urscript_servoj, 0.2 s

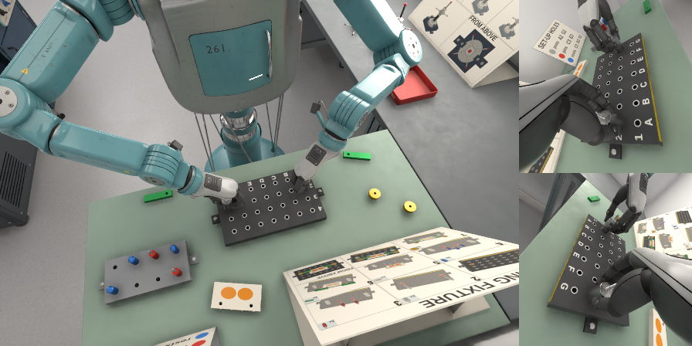R joints 82 47 -101 109 78 -36 -10, 435 -109 52, 0 -1 -100, 31 95 -1, 18, tips 15 31 124, 24 63 125, 7 63 125. L joints 42 40 -53 114 53 -64 -2, 434 102 53, 0 0 -100, -52 85 0, 18, tips 16 -30 124, 23 -62 125, 6 -62 125. Torso joints 306. Base. Camera 759 -77 719, -50 9 -86, 25 97 -4
servoj([1.4282, 0.8137, -1.7631, 1.8957, 1.3621, -0.6350, -0.1752]) # right
rq_move(208) # right
set_thumb([0.015, 0.031, 0.124]) # right
set_index([0.024, 0.063, 0.125]) # right
set_middle([0.007, 0.063, 0.125]) # right
servoj([0.7377, 0.6997, -0.9256, 1.9892, 0.9297, -1.1106, -0.0400]) # left
rq_move(208) # left
set_thumb([0.016, -0.030, 0.124]) # left
set_index([0.023, -0.062, 0.125]) # left
set_middle([0.006, -0.062, 0.125]) # left
set_torso([0.306])
set_base([0.000, 0.000, 0.0000])

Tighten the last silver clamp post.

servoj([1.3195, 0.8387, -1.6688, 2.0201, 0.8968, -0.7494, 0.4507]) # right
rq_move(248) # right
set_thumb([0.018, 0.052, 0.116]) # right
set_index([0.022, 0.051, 0.121]) # right
set_middle([0.006, 0.051, 0.120]) # right
servoj([0.8322, 0.6918, -0.9683, 1.8602, 1.2254, -1.1176, -0.4592]) # left
rq_move(247) # left
set_thumb([0.017, -0.050, 0.117]) # left
set_index([0.022, -0.051, 0.122]) # left
set_middle([0.005, -0.053, 0.121]) # left
set_base([0.000, 0.000, -0.0001])
